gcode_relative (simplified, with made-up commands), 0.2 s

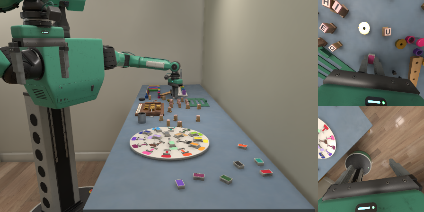R 451 -361 310, 0 0 -100, 0 -100 0, 110. L 232 754 24, 1 0 -100, -92 38 -1, 19. Base. Camera 1021 -722 387, -51 82 -25, 85 53 -1

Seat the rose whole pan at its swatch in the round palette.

T1 G91 G1 X0.1 Y0.3 Z0.1
T2 G91 G1 X1.5 Y-1.3 Z24.8 A0.0 B0.0 C0.0 S12.6
